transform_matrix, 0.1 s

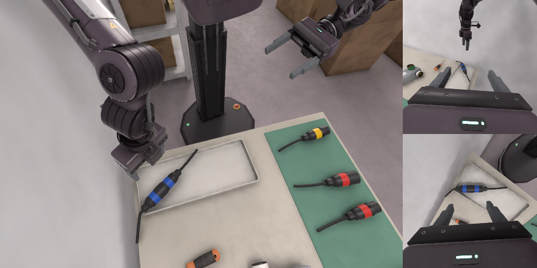R 482 -390 260, -4 -13 -99, -52 85 -9, 78. L 392 14 345, 13 -97 -22, -99 -14 5, 89. Camera 728 -309 757, -47 12 -87, 37 93 -7
right matrix: -0.855 -0.517 -0.035 0.482 -0.510 0.851 -0.127 -0.390 0.096 -0.091 -0.991 0.260; gripper: 0.078
left matrix: 0.079 -0.989 0.125 0.392 -0.211 -0.139 -0.968 0.014 0.974 0.050 -0.219 0.345; gripper: 0.089

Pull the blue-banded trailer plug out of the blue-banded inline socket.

right matrix: -0.769 -0.639 -0.029 0.482 -0.626 0.761 -0.167 -0.394 0.129 -0.110 -0.985 0.256; gripper: 0.072
left matrix: 0.091 -0.983 0.158 0.397 -0.250 -0.176 -0.952 -0.020 0.964 0.047 -0.262 0.335; gripper: 0.085
